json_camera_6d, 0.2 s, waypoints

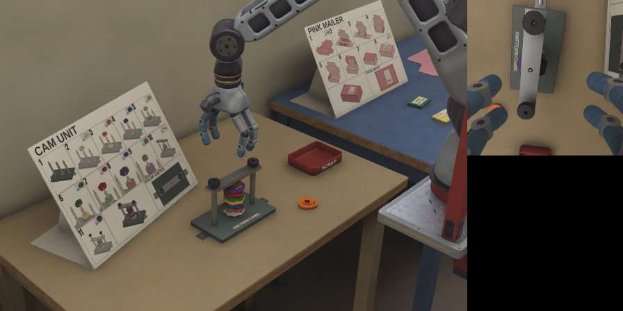R -13 -31 1606, 0 87 50, -81 -29 50, 80, tips 18 -48 147, 18 47 147, -18 47 147, -18 -47 147. Base. Camera 1746, 1 -87 -49
{"arm": {"position": [-0.013, -0.031, 1.606], "rotation": [-0.580, 0.403, -0.708, -0.815, -0.289, 0.502], "gripper": 0.080, "thumb": [0.018, -0.048, 0.147], "index": [0.018, 0.047, 0.147], "middle": [-0.018, 0.047, 0.147], "ring": [-0.018, -0.047, 0.147]}, "base": [0.000, 0.000, 0.000]}

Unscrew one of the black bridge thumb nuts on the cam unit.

{"arm": {"position": [-0.036, -0.012, 1.577], "rotation": [-0.686, 0.352, -0.636, -0.727, -0.338, 0.597], "gripper": 0.081, "thumb": [0.018, -0.049, 0.147], "index": [0.018, 0.048, 0.147], "middle": [-0.018, 0.048, 0.147], "ring": [-0.018, -0.048, 0.147]}, "base": [0.000, 0.000, 0.000]}
